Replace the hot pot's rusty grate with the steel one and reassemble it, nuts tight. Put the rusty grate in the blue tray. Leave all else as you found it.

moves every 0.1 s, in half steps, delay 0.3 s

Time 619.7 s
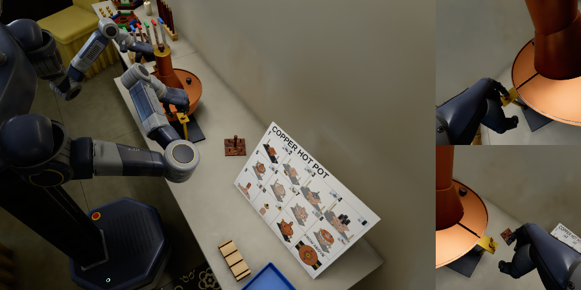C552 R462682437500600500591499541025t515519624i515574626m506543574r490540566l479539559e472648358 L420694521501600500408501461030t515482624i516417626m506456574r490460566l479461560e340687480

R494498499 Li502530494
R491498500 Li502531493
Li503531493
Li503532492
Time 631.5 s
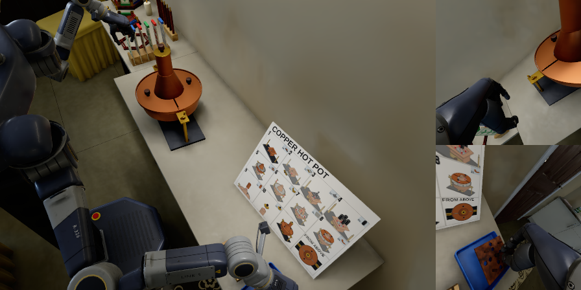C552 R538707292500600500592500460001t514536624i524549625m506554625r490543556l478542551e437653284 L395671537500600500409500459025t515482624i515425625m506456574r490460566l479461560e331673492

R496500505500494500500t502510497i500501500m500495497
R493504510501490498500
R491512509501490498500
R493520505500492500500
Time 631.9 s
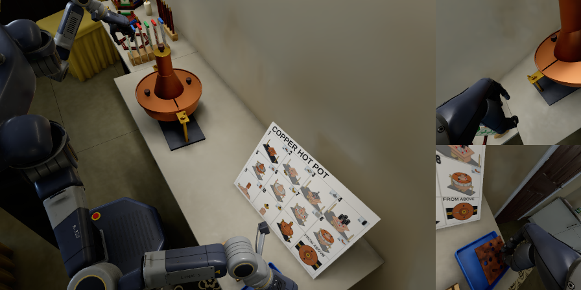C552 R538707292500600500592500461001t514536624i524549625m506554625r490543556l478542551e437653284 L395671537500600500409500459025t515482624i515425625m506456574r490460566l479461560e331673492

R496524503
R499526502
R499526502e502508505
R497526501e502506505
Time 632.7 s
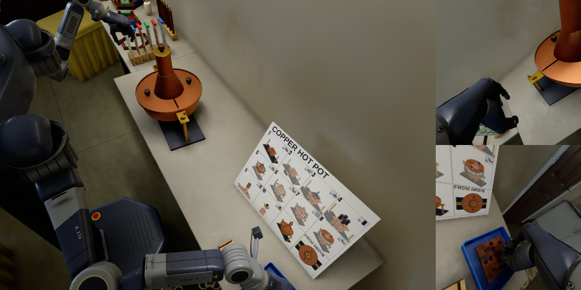C552 R537718294500600500595500468001t514536624i524550625m506554625r490543556l478542551e435658285 L395670537500600500409500459025t515482624i515425625m506456574r490460566l479461560e331673492

hold
hold
R498498499t501505498m500498499
Rt500499500m500499500
R498496499t500499500i500502501m500502500
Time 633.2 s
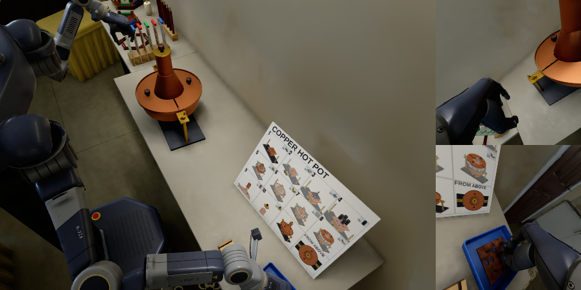C552 R537721294500600500595500468001t514536624i524550625m506554624r490543556l478542551e435659286 L395671537500600500409500459025t515482624i515425625m506456574r490460566l479461560e331673492

Rt500498500i500504501m500503500
Rt500497500i501506501m500504500
R498496499t501493500i500513500m500508500r500499502l500499501
R498484499t501485500i501525500m500516501r500500504l500500503
R497470501t501483500i501524500m500518500r500499504l500499504
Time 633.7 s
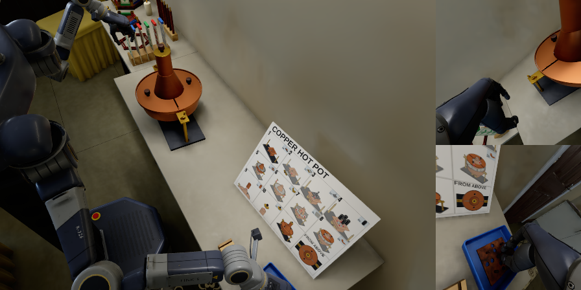C552 R537720294500600500595500468005t514533624i523550626m506556625r490543556l478542551e435659286 L395671537500600500409500459025t515482624i515425625m506456574r490460566l479461560e331673492

R497460501t500490500i500516499r501497504l501497504
R498456499m500506500r500498504l501498504
R498446499r500499505l501499504e502470487
R495434502r500501503
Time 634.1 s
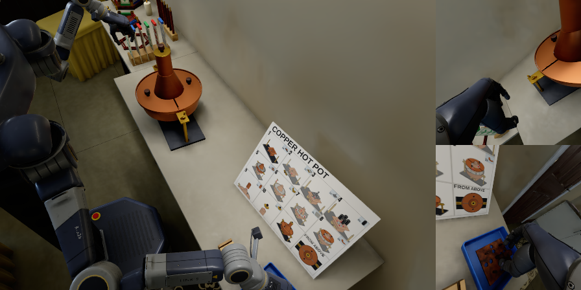C552 R537717294500600500595500467037t515520624i524572626m506572625r490542560l478541554e435658285 L395671537500600500409500459025t515482624i515425625m506456574r490460566l479461560e331673492

R480422504500498500500r500500502
R459420507502496501500
R433438510500494500500e449482471
R415460515500492500500e432492471
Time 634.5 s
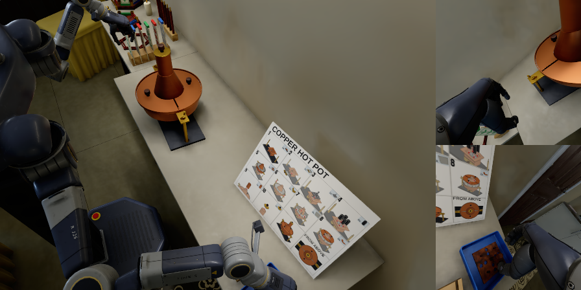C552 R537705294500600500595500468047t515516624i523578625m506578625r490540565l479539559e435652282 L395671537500600500409500459025t515482624i515425625m506456574r490460566l479461560e331673492

R413472516502492501500e429500477
R422478515502492501500e439500484
R441486512
R461492508501496503500
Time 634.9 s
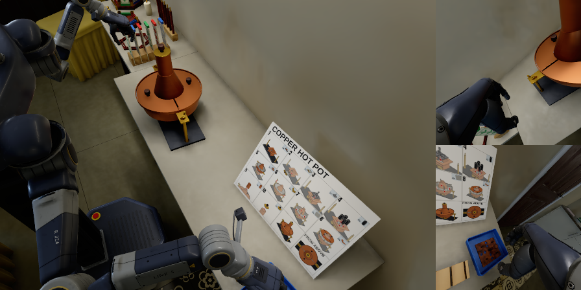C552 R524692296501600500596499472047t515516624i523578625m506578625r490540566l479539559e424649277 L395671537500600500409500459025t515482624i515425625m506456574r490460566l479461560e331673492

R480496506
hold
R496498498500500500500
hold
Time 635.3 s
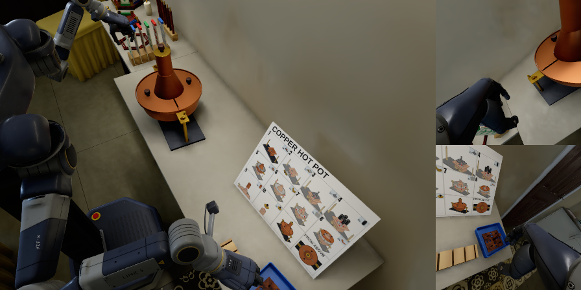C552 R511688299500600500597500476047t515516624i523578625m506578625r490540566l479539559e413649274 L395671537500600500409500459025t515482624i515425625m506456574r490460566l479461560e331673492

hold
hold
hold
hold
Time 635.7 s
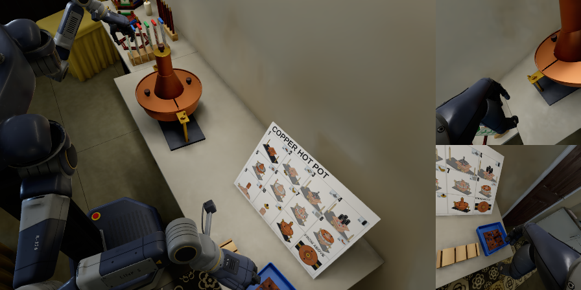C552 R510688299500600500597500476047t515516624i523578625m506578625r490540566l479539559e412649274 L395671537500600500409500459025t515482624i515425625m506456574r490460566l479461560e331673492

R500500500
R501502498
hold
hold
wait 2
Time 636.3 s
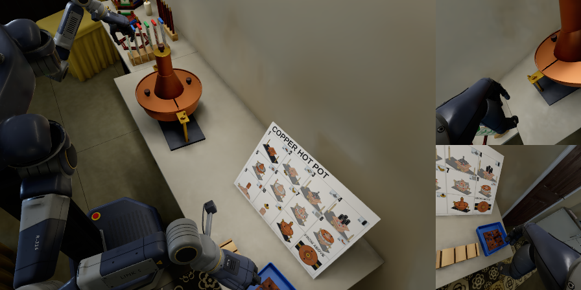C552 R510688299500600500597500476047t515516624i523578625m506578625r490540566l479539559e413649274 L395671537500600500409500459025t515482624i515425625m506456574r490460566l479461560e331673492

hold
hold
hold
hold
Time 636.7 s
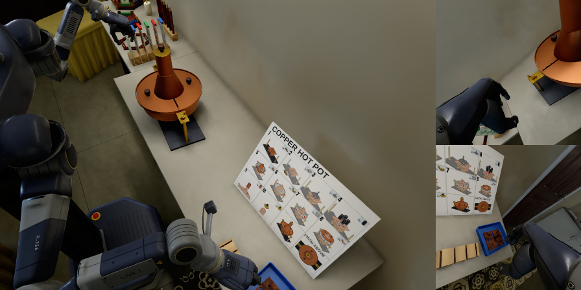C552 R510688299500600500597500476047t515516624i523578625m506578625r490540566l479539559e413649274 L395671537500600500409500459025t515482624i515425625m506456574r490460566l479461560e331673492

hold
hold
hold
hold
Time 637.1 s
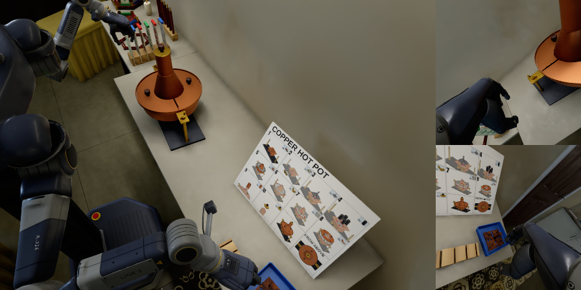C552 R510688299500600500597500476047t515516624i523578625m506578625r490540566l479539559e413649274 L395671537500600500409500459025t515482624i515425625m506456574r490460566l479461560e331673492

done
